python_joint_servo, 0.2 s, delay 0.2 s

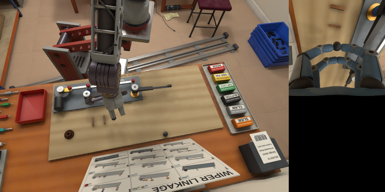R joints 90 36 101 0 42 151, 289 -567 880, 0 -1 -100, -48 88 -1, 14, tips 19 -14 130, 18 16 130, -18 5 130, -18 -5 130. Torso joints 381. Base. Camera 405 -813 1508, 0 46 -89, 99 11 5
arm.servo_j([1.577, 0.628, 1.768, 0.002, 0.740, 2.636])
arm.gripper.move(0.014)
arm.move_thumb(0.019, -0.014, 0.130)
arm.move_index(0.018, 0.016, 0.130)
arm.move_middle(-0.018, 0.005, 0.130)
arm.move_ring(-0.018, -0.005, 0.130)
torso.move(0.381)
base.move(0.000, 0.000, 0.000)

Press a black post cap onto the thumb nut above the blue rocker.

arm.servo_j([1.744, 0.524, 1.866, -0.005, 0.756, 2.494])
arm.gripper.move(0.000)
arm.move_thumb(0.019, -0.006, 0.126)
arm.move_index(0.018, 0.002, 0.124)
arm.move_middle(-0.018, -0.007, 0.122)
arm.move_ring(-0.018, 0.007, 0.123)
